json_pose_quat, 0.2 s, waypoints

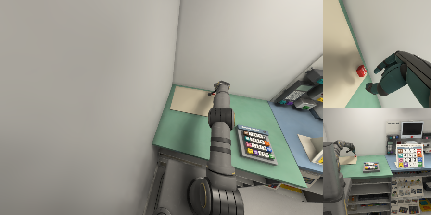R 751 -78 59, 23 -36 -90, 96 21 17, 16, tips 12 19 104, 13 59 105, 6 36 62. Base. Camera 15 179 638, 62 17 -77, 26 -97 0
{"arm": {"position": [0.751, -0.078, 0.059], "rotation": [0.209, 0.624, 0.751, -0.063], "gripper": 0.016, "thumb": [0.012, 0.019, 0.104], "index": [0.013, 0.059, 0.105], "middle": [0.006, 0.036, 0.062]}, "base": [0.000, 0.000, 0.000]}

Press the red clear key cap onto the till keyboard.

{"arm": {"position": [0.777, -0.066, 0.047], "rotation": [0.230, 0.612, 0.753, -0.071], "thumb": [0.012, 0.020, 0.104], "index": [0.013, 0.058, 0.105], "middle": [0.006, 0.037, 0.062]}}
